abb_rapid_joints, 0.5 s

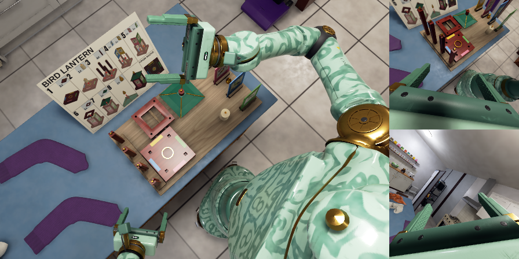R joints 50 51 -38 127 19 -22 10, 494 -125 1463, 69 65 32, 22 -61 76, 110. L joints 21 67 -36 129 93 -64 -1, 361 203 1107, 27 -57 -78, -90 -43 1, 110. Torso joints 512. Base. Camera 278 56 1938, 12 -19 -98, -84 -54 0
T_ROB_R: MoveAbsJ [49.5,51.1,-38.3,126.9,18.8,-21.8,9.9], vmax, fine, tool0;
T_ROB_R: g_MoveTo 110.0;
T_ROB_L: MoveAbsJ [20.6,67.1,-36.2,128.9,93.0,-64.2,-1.1], vmax, fine, tool0;
T_ROB_L: g_MoveTo 110.0;
Set_torso [512.2];
Set_base [0.0,0.0,0.0];

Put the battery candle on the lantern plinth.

T_ROB_R: MoveAbsJ [33.4,49.9,-35.8,130.0,55.3,-57.0,14.5], vmax, fine, tool0;
T_ROB_L: MoveAbsJ [20.7,67.2,-36.2,129.1,93.2,-64.3,-0.9], vmax, fine, tool0;
Set_torso [510.5];
Set_base [0.2,-0.2,0.0];
